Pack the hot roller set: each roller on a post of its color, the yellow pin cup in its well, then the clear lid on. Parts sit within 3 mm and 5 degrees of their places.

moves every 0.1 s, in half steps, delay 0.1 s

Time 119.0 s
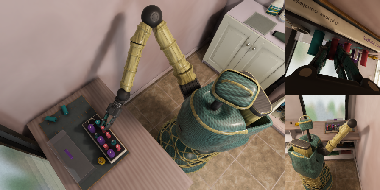C562 R448778341451544425584500445022e516668460

hold
hold
R501500498500500500510
hold
hold
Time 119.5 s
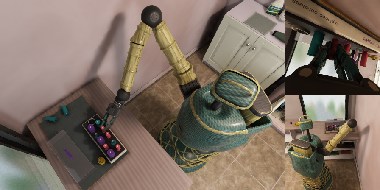C562 R448778341451544425584500445027e516668460

hold
R500494500
R500484500
R500468500
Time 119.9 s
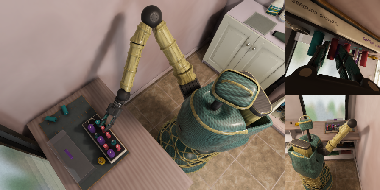C562 R448777341451544425584500445032e517667460

R501456498
R498448499
R497446500503498500500
R489450504507496501500
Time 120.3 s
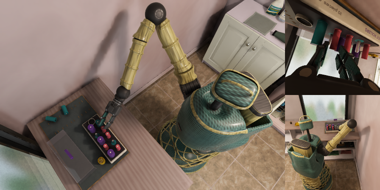C562 R448768341451544425584500445032e524664464

R477462509516492500500
R461476514523490501500
R452492522528486501500
R448500521533484502516
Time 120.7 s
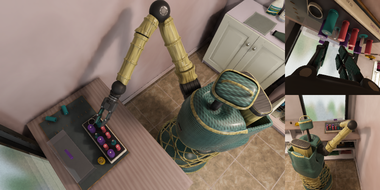C562 R442761344455554428587508452032e525666469

R445504524536484501500
R448502521536484501500
R446500523533484502500
R445500524533484502500
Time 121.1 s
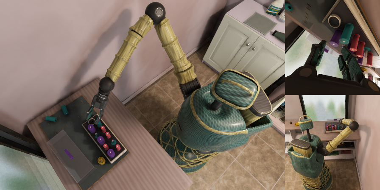C562 R430761349463571440592520467048e518671469

R445502524534484503500
R446502520536484501500
R448502521536486501500
R446500523533486502500
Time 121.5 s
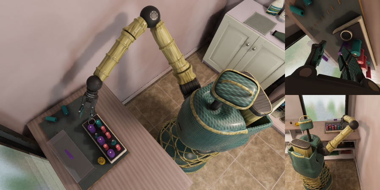C562 R418762354469584455595527485048e511672461

R445500524534484503500
R445502524534484503500
R445502521536484501500
R446500523536484501500
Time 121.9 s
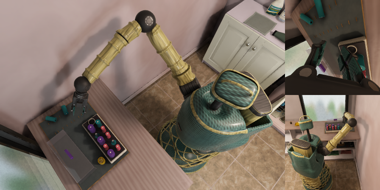C562 R405762360472592474595530505048e505672450

R445500524534484503500
R446502523534484503500
R444508523534484503500
R445522521534484503500
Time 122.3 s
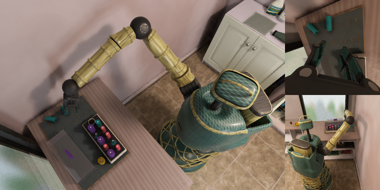C562 R392763366473596498593527527048e498673437

R445536524536484504500
R447548525536484504500
R446554523534484503500
R451558521531486503500
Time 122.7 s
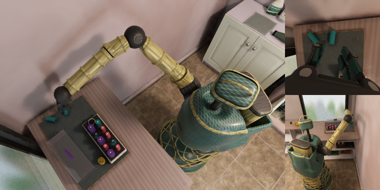C562 R381770370470594517588520542048e490677424

R460556516524488502500
R475546510516492503500
R489532507509496502500e490510475
R499518502
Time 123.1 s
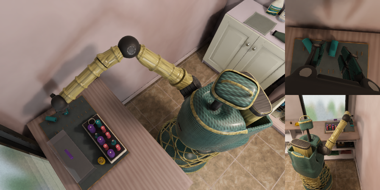C562 R373781374468590529585514552048e485682416

R501508498
hold
hold
hold
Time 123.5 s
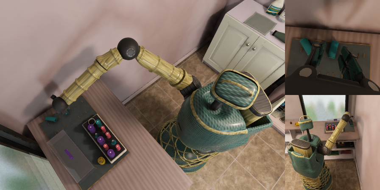C562 R373783374467590529584514552048e485682415

R502508501500502500500
R500520503
R502532501
R501538498
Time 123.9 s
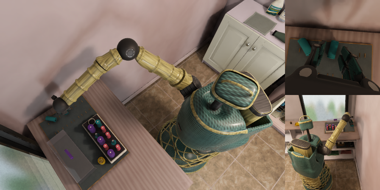C562 R373787374468590530585514551048e484684415

R501532498
R500522500
R500512500
R500504500
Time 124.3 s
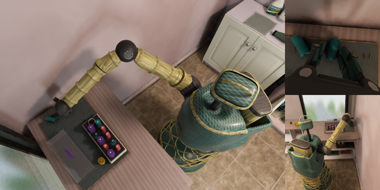C562 R373793374468590530585514551048e482686414

hold
R502498501502500501473
hold
R501500498
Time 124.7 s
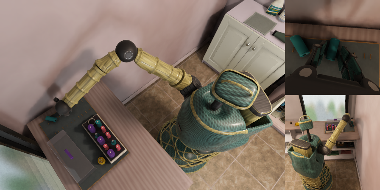C562 R373793374467589530585514551029e482685414

hold
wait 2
R503492497497502500500
R508480494496502499500
R524464487488504498500
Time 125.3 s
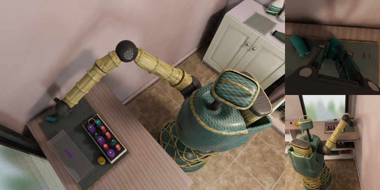C562 R374792374467590529585514550029e483685414

R541450477479508497500
R556436469469510497500
R564428465464510496500
R567424462464512496500
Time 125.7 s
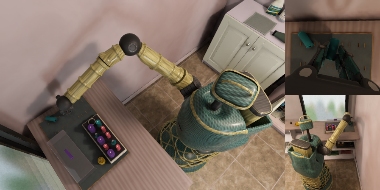C562 R384780368470594515588521542029e491677427

R568424461464514496500
R568428461463514494500
R568432461463514494500
R568444461464514496500
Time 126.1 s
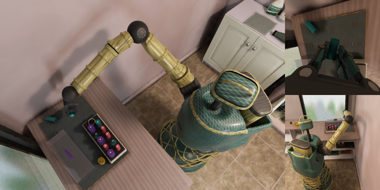C562 R398765360473596492592528526029e501672441

R568456458464514496500e540488558
R568470458463514497500e536494557
R566482459463514497500e533500557
R568494461463514494500e530504552
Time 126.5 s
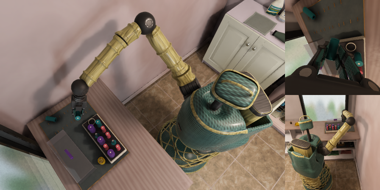C562 R413756351473591470595530508029e509669453

R568498461464514496500e528502547
R566498459464516496500e529500540
R568498461464516496500e530496533
R566498459464516496500e532492524
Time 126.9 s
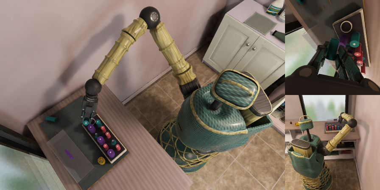C562 R428756343471581450596527489029e516669461

R566496459466518497500e534484513
R568498461466518497500e537474500
R569498459466518497500e540464484
R566498459466518497500
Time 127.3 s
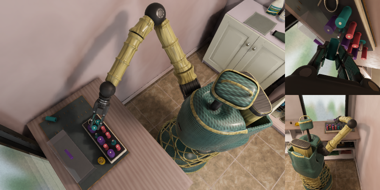C562 R443755334465567435593519469029e524662461

R565500461469518497500
R565506461469520497500
R562514461470520495500
R550526469476518498500
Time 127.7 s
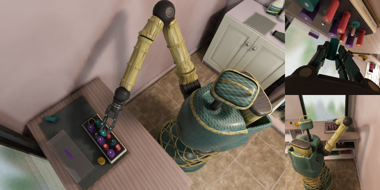C562 R457756326456551426588507452029e533651446

R537534479482514500500
R522532487490506499500
R510524495496502499500
R502514501
